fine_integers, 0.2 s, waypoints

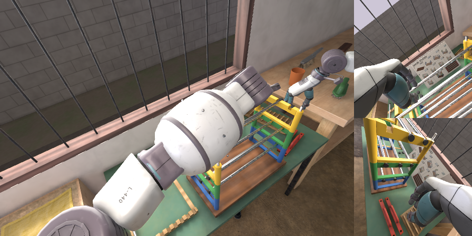R 564 -398 245, -16 -13 -98, 72 66 -20, 21, tips 22 37 153, 34 78 155, 9 79 154. L 581 107 433, 3 1 -100, -100 7 -3, 17, tips 22 -40 153, 34 -78 154, 9 -77 154. Base. Camera 211 444 918, 68 -30 -67, -51 -85 -13
56354,-39796,24455,-12263,-27808,2809,2066,2150,3736,15324,3380,7835,15455,940,7850,15438,58072,10659,43303,-21189,22811,-294,1724,2161,-3985,15258,3365,-7752,15434,876,-7744,15406,0,0,0

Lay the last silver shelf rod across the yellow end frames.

56029,-39470,21074,-14367,-26382,3290,2081,2159,3723,15325,3378,7841,15454,938,7857,15435,58904,16107,43703,-19972,23896,-317,1869,2172,-3837,15338,3265,-7752,15434,877,-7698,15426,0,3,-2
